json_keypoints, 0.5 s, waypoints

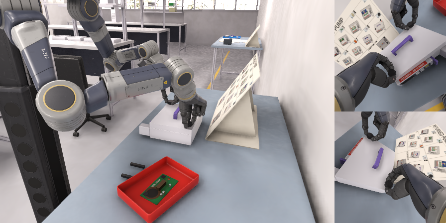R 533 -91 84, -1 -1 -100, 46 89 -1, 18, tips 14 30 124, 24 63 125, 7 63 125, -10 40 60, -21 40 54. L 459 109 85, 0 0 -100, -93 37 0, 18, tips 16 -30 124, 23 -63 125, 6 -63 125, -10 -40 61, -21 -40 55. Base. Camera 504 -795 447, -6 91 -42, 100 7 1
{"right": {"points": [533.6, -89.8, 204.3, 524.2, -107.4, 84.5, 541.7, -73.9, 84.2], "thumb": [14.2, 30.3, 123.9], "index": [24.0, 62.9, 124.9], "middle": [6.7, 63.4, 124.6], "ring": [-9.5, 40.2, 59.7], "little": [-20.8, 39.8, 54.3]}, "left": {"points": [459.3, 108.2, 205.3, 441.4, 115.7, 85.3, 476.5, 101.6, 85.2], "thumb": [15.5, -30.3, 124.3], "index": [23.5, -62.9, 124.5], "middle": [6.3, -63.2, 125.1], "ring": [-9.7, -39.9, 60.7], "little": [-21.2, -39.7, 55.0]}, "base": [0.0, 0.0, 0.000]}

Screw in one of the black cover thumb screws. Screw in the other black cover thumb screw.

{"right": {"points": [533.1, -90.2, 204.7, 521.2, -90.8, 84.7, 544.4, -89.3, 84.7], "thumb": [18.3, 56.7, 113.7], "index": [21.6, 49.2, 120.1], "middle": [6.0, 51.2, 119.6], "ring": [-10.0, 41.7, 56.9], "little": [-21.0, 40.9, 51.3]}, "left": {"points": [460.3, 108.5, 204.6, 457.9, 120.6, 84.7, 461.7, 97.8, 84.5], "thumb": [17.7, -57.7, 113.6], "index": [21.7, -52.6, 120.9], "middle": [5.6, -49.6, 119.2], "ring": [-9.6, -41.2, 56.7], "little": [-21.4, -41.1, 51.9]}}
